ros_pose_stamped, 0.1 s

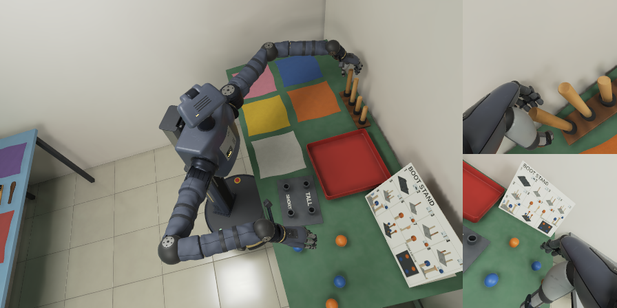R 500 -331 302, 0 0 -100, 94 34 0, 96, tips 15 -12 123, 21 106 124, 4 106 125, -13 107 122, -28 104 102. L 578 644 186, 0 0 -100, -91 -41 0, 51, tips 15 -14 125, 21 -80 126, 4 -80 125, -12 -80 122, -27 -82 109. Base. Camera 599 -632 1489, -33 43 -84, 93 31 -21
right_pose: {position: {x: 0.5005, y: -0.3306, z: 0.3024}, orientation: {x: -0.575, y: -0.818, z: -0.001, w: 0.001}}
right_gripper: {position: 0.0960}
right_thumb: {thumb_x: 0.0149, thumb_y: -0.0121, thumb_z: 0.1230}
right_index: {index_x: 0.0211, index_y: 0.1057, index_z: 0.1242}
right_middle: {middle_x: 0.0039, middle_y: 0.1063, middle_z: 0.1253}
right_ring: {ring_x: -0.0125, ring_y: 0.1067, ring_z: 0.1216}
right_little: {little_x: -0.0282, little_y: 0.1044, little_z: 0.1022}
left_pose: {position: {x: 0.5778, y: 0.6438, z: 0.1863}, orientation: {x: -0.838, y: 0.545, z: 0.000, w: 0.001}}
left_gripper: {position: 0.0506}
left_thumb: {thumb_x: 0.0151, thumb_y: -0.0141, thumb_z: 0.1246}
left_index: {index_x: 0.0210, index_y: -0.0796, index_z: 0.1256}
left_middle: {middle_x: 0.0041, middle_y: -0.0799, middle_z: 0.1252}
left_ring: {ring_x: -0.0124, ring_y: -0.0801, ring_z: 0.1216}
left_little: {little_x: -0.0272, little_y: -0.0818, little_z: 0.1090}
base: {forward: 0.0000, left: 0.0000, turn_left: 0.000}

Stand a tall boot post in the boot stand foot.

right_pose: {position: {x: 0.5005, y: -0.3308, z: 0.3024}, orientation: {x: -0.575, y: -0.818, z: -0.001, w: 0.001}}
right_thumb: {thumb_x: 0.0149, thumb_y: -0.0120, thumb_z: 0.1231}
right_index: {index_x: 0.0211, index_y: 0.1056, index_z: 0.1243}
right_ring: {ring_x: -0.0126, ring_y: 0.1067, ring_z: 0.1216}
left_pose: {position: {x: 0.5778, y: 0.6437, z: 0.1863}, orientation: {x: -0.838, y: 0.545, z: 0.000, w: 0.001}}
left_gripper: {position: 0.0415}
left_thumb: {thumb_x: 0.0151, thumb_y: -0.0186, thumb_z: 0.1245}
left_index: {index_x: 0.0210, index_y: -0.0752, index_z: 0.1256}
left_middle: {middle_x: 0.0041, middle_y: -0.0757, middle_z: 0.1252}
left_ring: {ring_x: -0.0124, ring_y: -0.0759, ring_z: 0.1216}
left_little: {little_x: -0.0272, little_y: -0.0769, little_z: 0.1090}
